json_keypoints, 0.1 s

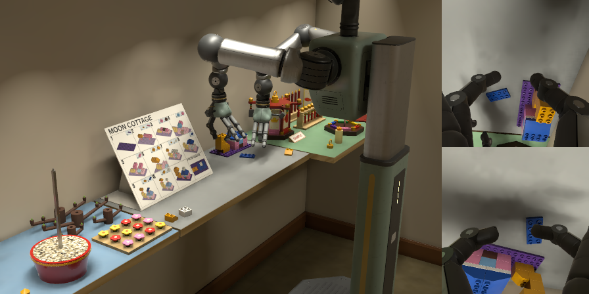R 449 -92 847, -1 2 -100, -39 92 2, 37, tips 0 -29 129, 23 99 132, 0 26 131, -23 102 130. L 533 93 896, -5 0 -100, 100 -2 -5, 37, tips 0 28 145, 23 -98 133, 0 -26 146, -23 -100 132. Base. Camera -741 1928 1603, 54 -78 -32, -82 -57 0
{"right": {"points": [449.5, -94.3, 967.3, 459.6, -118.5, 846.8, 437.5, -65.9, 847.9], "thumb": [0.0, -28.8, 129.0], "index": [23.0, 99.0, 132.4], "middle": [0.0, 25.9, 130.6], "ring": [-23.0, 101.9, 129.9]}, "left": {"points": [538.7, 93.1, 1016.1, 561.1, 92.0, 894.9, 504.3, 93.3, 897.7], "thumb": [0.0, 28.4, 144.9], "index": [23.0, -98.5, 132.7], "middle": [0.0, -26.1, 146.2], "ring": [-23.0, -99.6, 131.7]}, "base": [0.0, 0.0, 0.000]}

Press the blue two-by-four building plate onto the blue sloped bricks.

{"right": {"points": [470.1, -62.5, 962.5, 481.6, -87.1, 842.2, 459.3, -34.2, 842.9], "thumb": [0.0, -28.3, 128.3], "index": [23.0, 102.4, 128.3], "middle": [0.0, 26.0, 130.4], "ring": [-23.0, 103.4, 129.2]}, "left": {"points": [507.0, 144.7, 1010.2, 528.6, 144.2, 888.8, 471.4, 145.4, 892.1], "thumb": [0.0, 28.3, 145.0], "index": [23.0, -102.0, 129.9], "middle": [0.0, -26.9, 146.1], "ring": [-23.0, -102.0, 129.6]}}
